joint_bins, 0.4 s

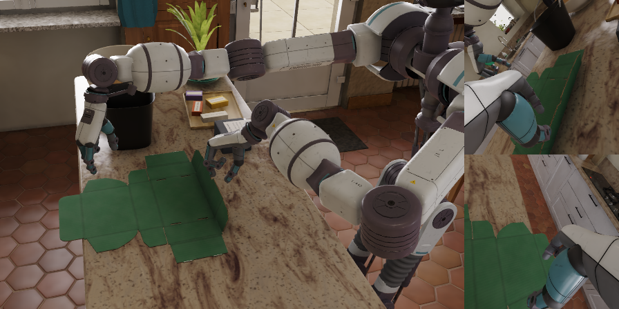R joints 87 11 -54 27 68 -79 -35, 935 -166 162, -18 -18 -97, 67 69 -26, 53, tips 21 8 154, 22 108 155, 9 54 93. L joints 79 33 -84 117 38 -70 46, 612 -63 114, 19 8 -98, -76 64 -9, 14, tips 22 -33 153, 23 -81 154, 9 -54 92. Torso joints 569. Base. Camera 947 1042 938, -27 -79 -55, -95 30 3

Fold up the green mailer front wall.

128 128 128 128 128 128 128 113 128 128 128 128 128 128 128 128 128 119 115 132 129 96 93 186 37 128 134 130 127 121 130 128 128 130 128 128 128 128
